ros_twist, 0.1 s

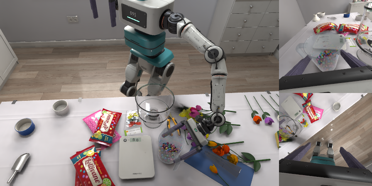R 373 13 477, 0 0 -100, 0 -100 0, 128. L 521 587 73, 72 -43 -55, -51 -86 0, 128. Camera 930 756 905, -51 -46 -73, -67 74 0

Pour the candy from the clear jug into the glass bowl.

right_twist: {linear: {x: 0.000, y: 0.000, z: 0.000}, angular: {x: 0.00, y: 0.00, z: 0.00}}
right_gripper: {position: 0.128}
left_twist: {linear: {x: 0.029, y: -0.016, z: -0.017}, angular: {x: 0.00, y: 0.00, z: 0.00}}
left_gripper: {position: 0.128}
